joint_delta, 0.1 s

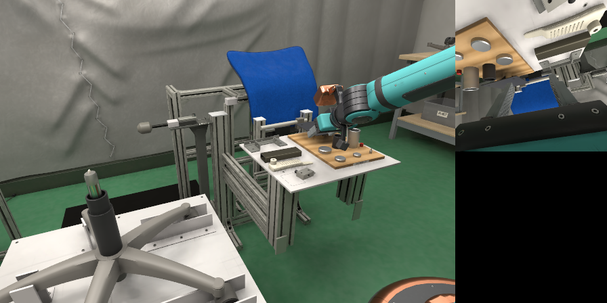R joints -17 -14 136 -63 23 79, 604 89 128, 75 -12 -64, 16 99 0, 64. Base. Camera -86 669 471, 85 -30 -43, -35 -94 -3

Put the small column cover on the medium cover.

R566513496473522547500
